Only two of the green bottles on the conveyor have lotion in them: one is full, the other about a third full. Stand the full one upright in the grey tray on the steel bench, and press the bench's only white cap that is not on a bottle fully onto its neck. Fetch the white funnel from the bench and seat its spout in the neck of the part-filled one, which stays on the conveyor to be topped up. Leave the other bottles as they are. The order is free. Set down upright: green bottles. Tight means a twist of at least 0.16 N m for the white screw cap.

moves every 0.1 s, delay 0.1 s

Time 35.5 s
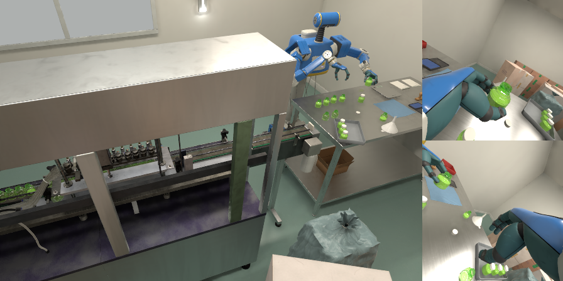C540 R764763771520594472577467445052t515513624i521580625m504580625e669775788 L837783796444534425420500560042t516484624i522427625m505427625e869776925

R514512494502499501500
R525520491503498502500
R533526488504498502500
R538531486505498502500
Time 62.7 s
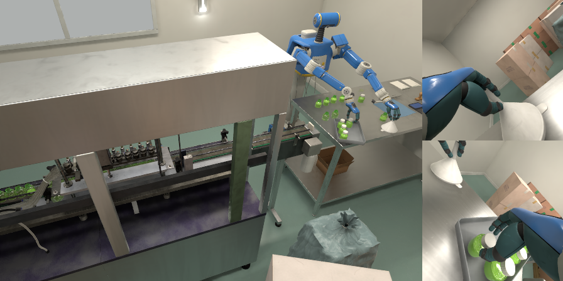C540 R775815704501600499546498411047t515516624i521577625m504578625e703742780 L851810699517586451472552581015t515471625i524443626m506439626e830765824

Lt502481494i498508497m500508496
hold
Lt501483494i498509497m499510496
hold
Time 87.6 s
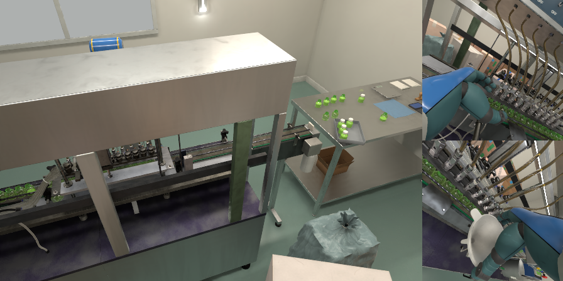C540 R308764605467594499504501400096t515483620i521606623m504600626e241718637 L406768637432527432429500571060t515491624i524416625m507416625e457759766

B523452500
B521458500
B518465500
B514472500
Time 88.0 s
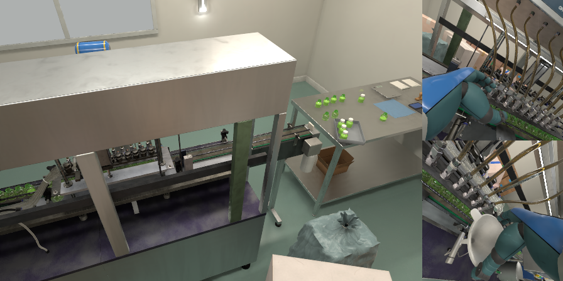C540 R292765590467595499504501400096t515483620i521606623m504600626e225718621 L390768621432527432429500571060t515491624i524416625m507416625e440759749

B510478500
B507485500
B503493500
hold
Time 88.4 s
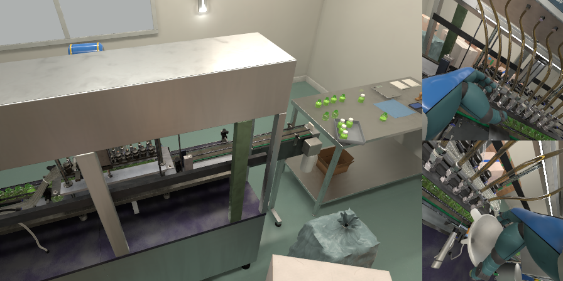C540 R285764583467595499504501400096t515483620i521606623m504600626e217718613 L383768615432527432429500571060t515491624i524416625m507416625e433759742

hold
hold
hold
Rt500504501i499497501m501494500
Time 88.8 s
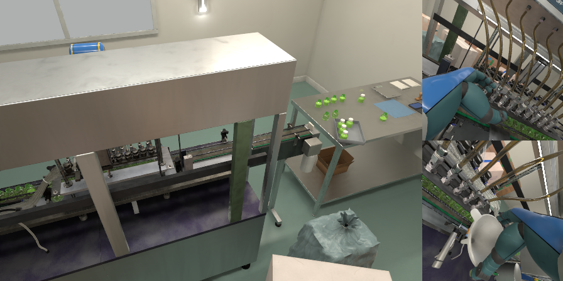C540 R287764584467594499504500400096t515483620i521606623m504600626e217718613 L384768616432527432429500571060t515491624i524416625m507416625e432759741

hold
hold
hold
hold
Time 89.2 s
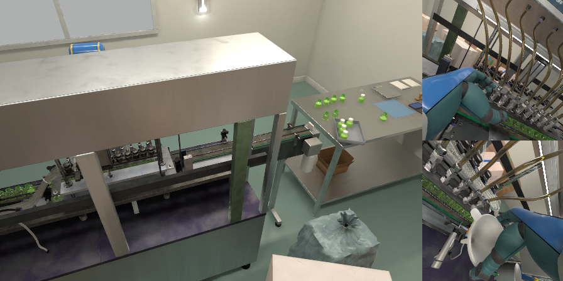C540 R286764584467594499504501400096t515483620i521606623m504599626e217718613 L384768615432527432429500571060t515491624i524416625m507416625e432759741

R493499496
R485499489
R475500482501500499500
R467500476501500498500
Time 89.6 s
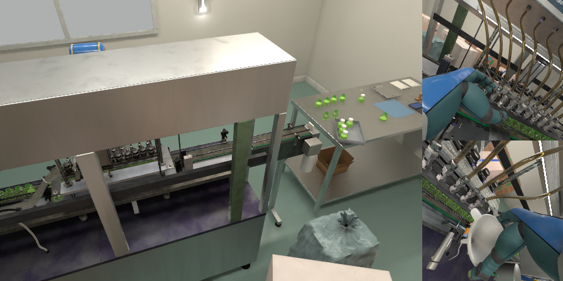C540 R283764581467594499504501400096t515483620i521606623m504599626e214719614 L384768615432527432429500571060t515491624i524416625m507416625e432759741

R461500471
R459500469500500499500
R458500468501500499500
R459500468501500498500
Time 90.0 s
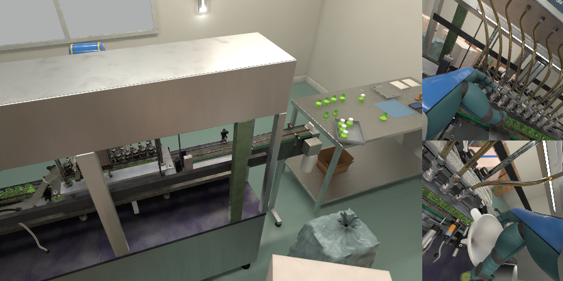C540 R265765566469595501504503400096t515483620i521606623m504599626e201722623 L384768615432527432429500571060t515491624i524416625m507416625e432759741

R460500468e484501515
R459500468500500499500
R460499468500500498500
R462501466
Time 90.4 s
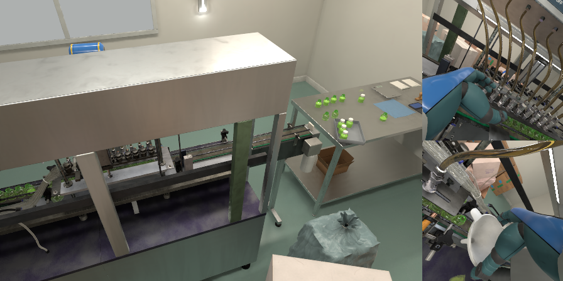C540 R248766552471596503504504400096t515483620i521606623m504599626e195723628 L384768615432527432429500571060t515491624i524416625m507416625e432759741

R470502460500500499500
R480503457
R490504457500500500500
R498504461
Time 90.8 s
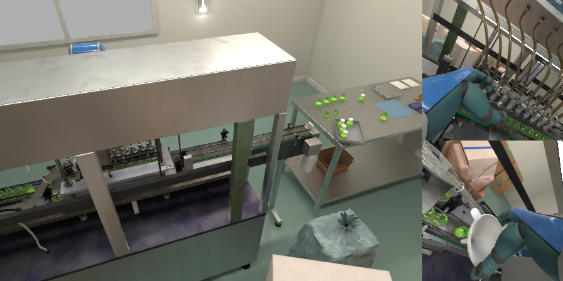C540 R238767534473596504504505400096t515483620i521606623m504599626e199726623 L384768615432527432429500571060t515491624i524416625m507416625e432759741

R502502471
R502500481
R500498492
R500498498e504497498
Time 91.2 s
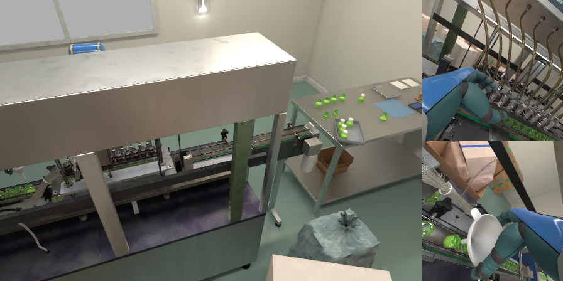C540 R239769525472596504504505400096t515483620i521606623m504599626e204727618 L384768615432527432429500571060t515491624i524416625m507416625e432759741

hold
hold
hold
hold
R500505501
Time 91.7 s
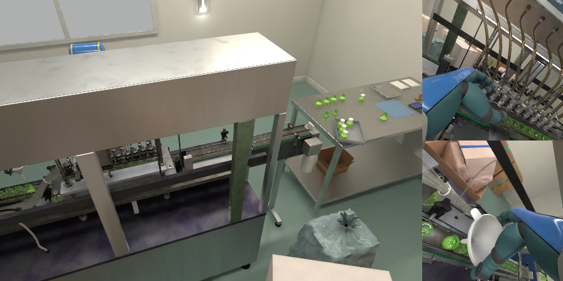C540 R239769525472596503504504400096t515483620i521606623m504599626e205727618 L384768615432527432429500571060t515491624i524416625m507416625e432759741

R500511501
R501515501500500501500
R501516500
R501518500500500501500
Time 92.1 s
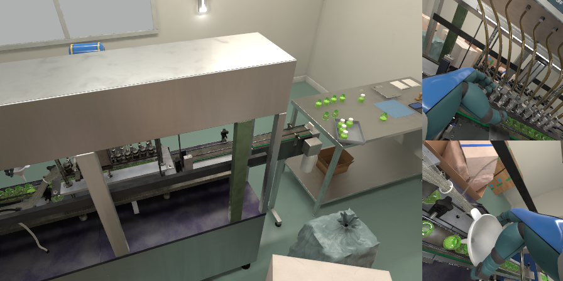C540 R239774524472596503504504400096t515483620i521606623m504599626e205729617 L384768615432527432429500571060t515491624i524416625m507416625e432759741

R500519501
R500520501
R500521501
R500522502
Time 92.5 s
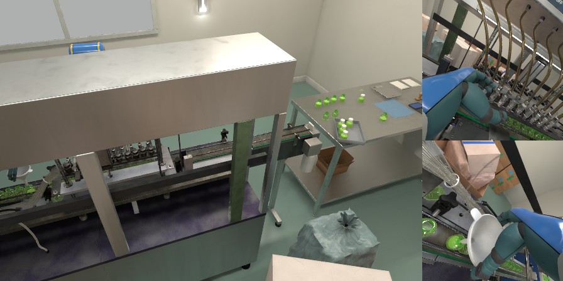C540 R239781524471596503504505400096t515483620i521606623m504599626e205731617 L384768615432527432429500571060t515491624i524416625m507416625e432759741

R499520502
R499515501
R500511501
R500508501
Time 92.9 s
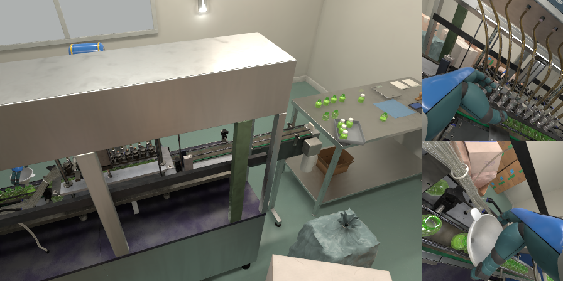C540 R239790524471596503504505400096t515483620i521606623m504599626e204734616 L384768615432527432429500571060t515491624i524416625m507416625e432759741

R500506502
R500503501
R500501501
hold
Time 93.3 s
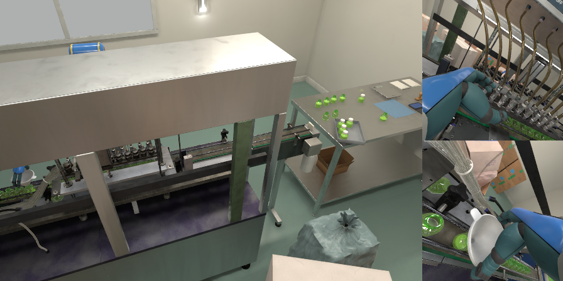C540 R239793524471596503504505400096t515483619i521606623m504599626e205735616 L384768615432527432429500571060t515491624i524416625m507416625e432759741

hold
Rt499502501i500498501m500498501
Rt500499500i500499500m500500501
Rt500498499i500502499m500502500
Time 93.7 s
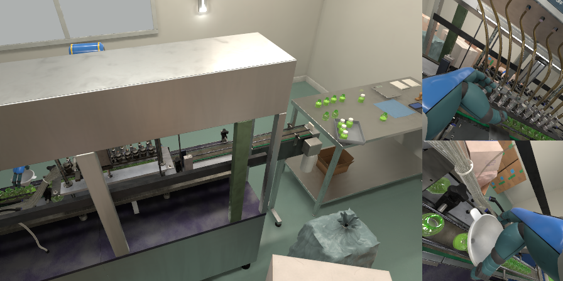C540 R239793524471596503504505400096t515482619i521606623m504600626e205735616 L384768615432527432429500571060t515491624i524416625m507416625e432759741

Rt500497498i500504497m500504500
R499500501t501492495i500513492m500517492
Rt502488491i500515491m500518490
Rt498494496i500509495m500512492
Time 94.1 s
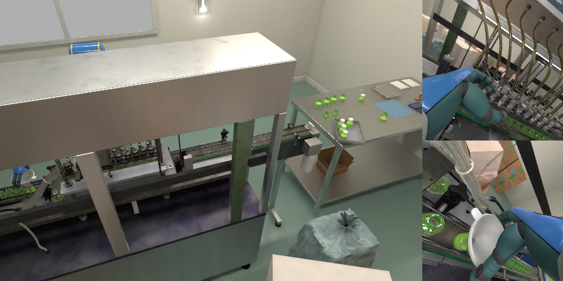C540 R239794524471596503504505400096t516475616i521615617m504611622e205736616 L384768615432527432429500571060t515491624i524416625m507416625e432759741

Rt499499499i500503499m500508495
R501493502i500501500m500505497
R502484502
R505474507499499500500
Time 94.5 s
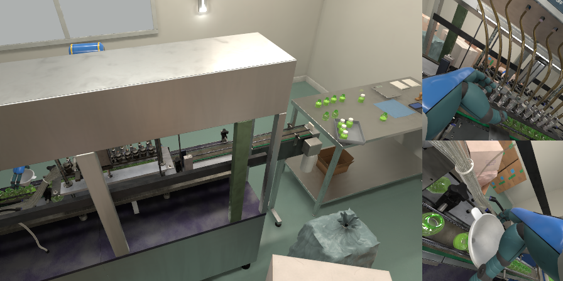C540 R240792524471596503504505400096t515471613i521622614m504622615e204735616 L384768615432527432429500571060t515491624i524416625m507416625e432759741

R509467517497497498500e490485511
R512467530493494496500e478482523
R514475545490490494500
R515483553489488493500
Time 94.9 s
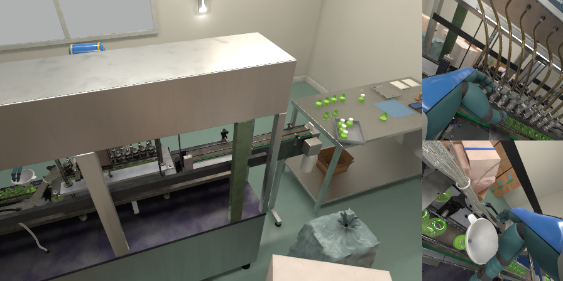C540 R244781532474597495510497401096t515471613i521622614m504623615e196728625 L384768615432527432429500571060t515491624i524416625m507416625e432759741

R515485556488487493500
R515487553489487493500
R515488550490488493500
R513490540492491494500
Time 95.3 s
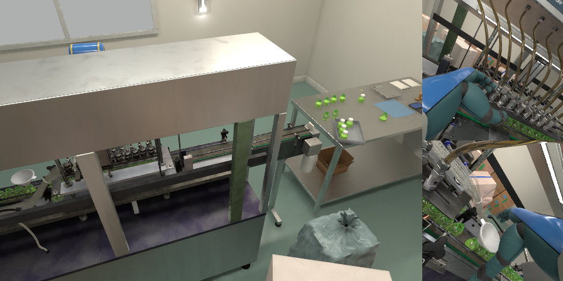C540 R250775551485596477526481405096t515471613i521622614m504623615e186725639 L384768615432527432429500571060t515491624i524416625m507416625e432759741

R509493530494493496500
R505496518497495497500
R502498507499498498500
hold
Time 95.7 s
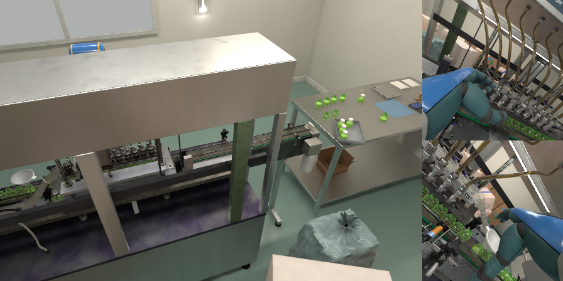C540 R254772565495594466534470411096t515471613i521622614m504623615e181722651 L384768616432527432429500571060t515491624i524416625m507416625e432759741

R500499500
hold
hold
hold
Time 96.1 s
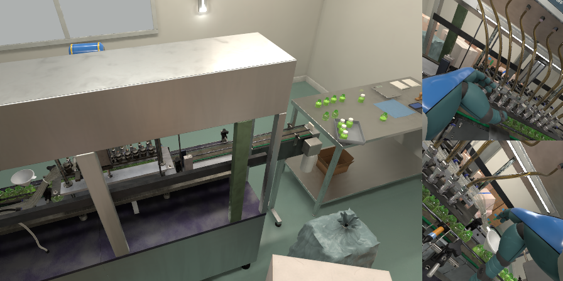C540 R254772564495594466534470411096t515471613i521622614m504623615e181722651 L384768615432527432429500571060t515491624i524416625m507416625e432759741

hold
hold
hold
hold
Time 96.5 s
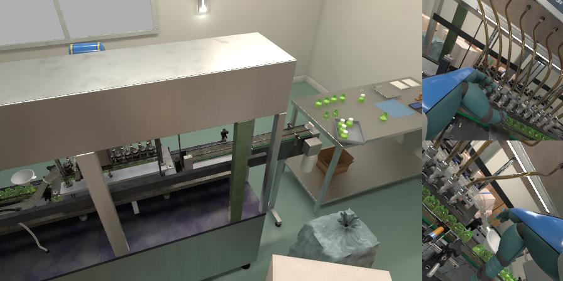C540 R254772564495594466534470411096t515471613i521622614m504623615e181722651 L384768615432527432429500571060t515491624i524416625m507416625e432759741

hold
hold
hold
hold
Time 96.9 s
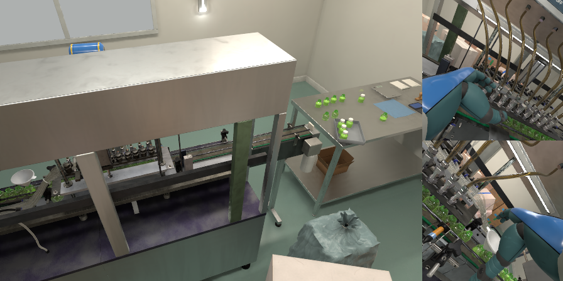C540 R254772564495594466534470411096t515471613i521622614m504623615e181722651 L384768615432527432429500571060t515491624i524416625m507416625e432759741

hold
hold
hold
hold
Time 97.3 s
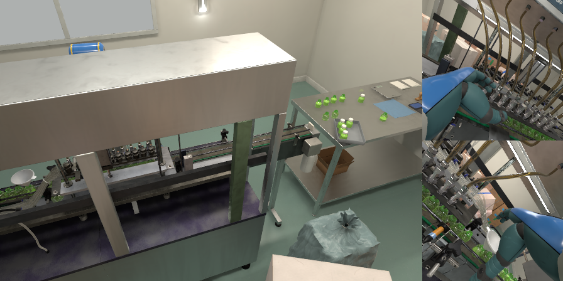C540 R254772564495594466534470411096t515471613i521622614m504623615e181722651 L384768615432527432429500571060t515491624i524416625m507416625e432759741

done
